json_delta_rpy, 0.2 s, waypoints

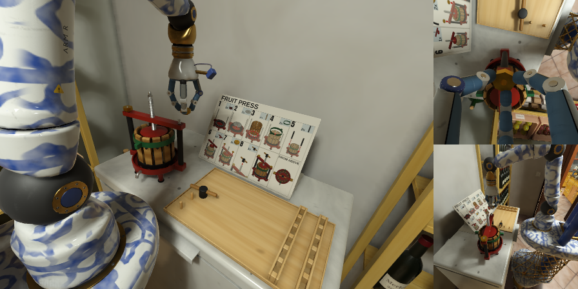R 455 95 290, 1 0 -100, -95 33 -1, 25, tips 0 -24 147, 16 10 145, -16 10 145. Base. Camera 9 -330 514, 72 48 -50, 58 -81 5

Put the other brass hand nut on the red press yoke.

{"arm": {"position": {"x": -0.1, "y": 19.9, "z": 11.8}, "rotation": {"roll": 0.5, "pitch": 0.1, "yaw": 14.0}, "grip": 0.07, "thumb": {"thumb_x": 0.0, "thumb_y": 16.8, "thumb_z": -7.7}, "index": {"index_x": -10.0, "index_y": -13.0, "index_z": -7.0}, "middle": {"middle_x": 10.0, "middle_y": -12.0, "middle_z": -7.0}}}
